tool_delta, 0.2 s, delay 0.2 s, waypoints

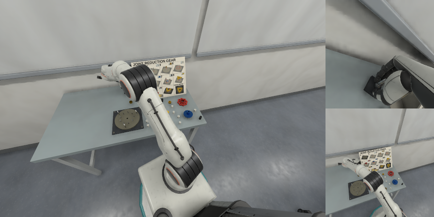R -302 624 735, 6 100 4, 22 -6 97, 19, tips 21 41 177, 33 82 178, 9 81 178, -14 57 94, -31 56 85. Camera 664, 0 77 64, 100 0 0

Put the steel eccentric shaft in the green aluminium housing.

R500500496500499499493t500504499i500496500m500495499r500501500l500501500
